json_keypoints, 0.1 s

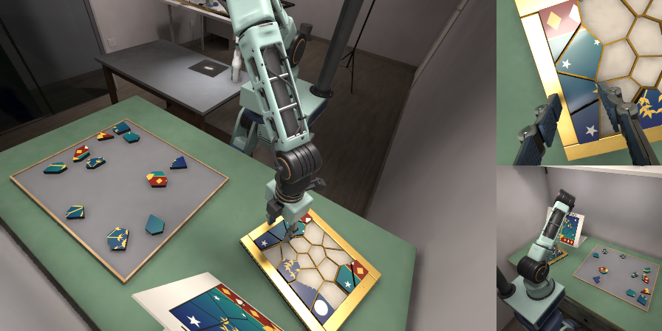R 395 263 54, -11 4 -99, 31 95 0, 54. Base. Camera 754 327 628, -62 -33 -71, -56 82 11
{"arm": {"points": [408.8, 258.8, 172.8, 383.9, 228.1, 53.6, 406.6, 298.2, 53.6]}, "base": [0.0, 0.0, 0.000]}

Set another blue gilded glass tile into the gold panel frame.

{"arm": {"points": [414.7, 233.2, 184.6, 386.5, 209.3, 65.6, 415.6, 270.4, 65.7]}, "base": [-0.1, 0.2, 0.000]}
